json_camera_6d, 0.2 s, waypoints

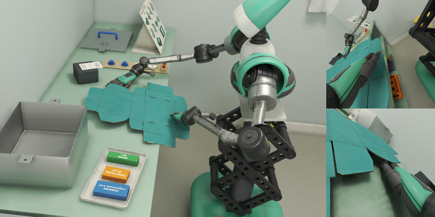R -224 -65 2031, -31 91 29, -65 2 -76, 29, tips 56 104 74, 27 143 97, 4 153 102, -17 145 97, -40 123 85. L 100 108 1771, -10 76 64, 14 65 -75, 29, tips 56 -104 74, 27 -144 97, 4 -153 103, -18 -144 98, -40 -123 85. Base. Camera 1814, 7 -85 -53
{"right": {"position": [-0.224, -0.065, 2.031], "rotation": [0.692, 0.423, -0.585, -0.652, 0.018, -0.758], "gripper": 0.029, "thumb": [0.056, 0.104, 0.074], "index": [0.027, 0.143, 0.097], "middle": [0.004, 0.153, 0.102], "ring": [-0.017, 0.145, 0.097], "little": [-0.040, 0.123, 0.085]}, "left": {"position": [0.100, 0.108, 1.771], "rotation": [0.985, -0.014, 0.170, 0.138, 0.649, -0.748], "gripper": 0.029, "thumb": [0.056, -0.104, 0.074], "index": [0.027, -0.144, 0.097], "middle": [0.004, -0.153, 0.103], "ring": [-0.018, -0.144, 0.098], "little": [-0.040, -0.123, 0.085]}, "base": [0.000, 0.000, 0.000]}

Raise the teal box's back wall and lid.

{"right": {"position": [-0.223, -0.065, 2.030], "rotation": [0.693, 0.422, -0.585, -0.651, 0.016, -0.759], "gripper": 0.030, "thumb": [0.055, 0.104, 0.074], "index": [0.027, 0.144, 0.097], "middle": [0.004, 0.153, 0.102], "ring": [-0.017, 0.145, 0.097], "little": [-0.040, 0.123, 0.085]}, "left": {"position": [0.087, 0.082, 1.766], "rotation": [0.986, -0.014, 0.169, 0.138, 0.648, -0.749], "gripper": 0.028, "thumb": [0.055, -0.103, 0.074], "index": [0.027, -0.144, 0.097], "middle": [0.004, -0.155, 0.100], "ring": [-0.018, -0.144, 0.098], "little": [-0.040, -0.122, 0.085]}, "base": [0.000, 0.000, 0.001]}
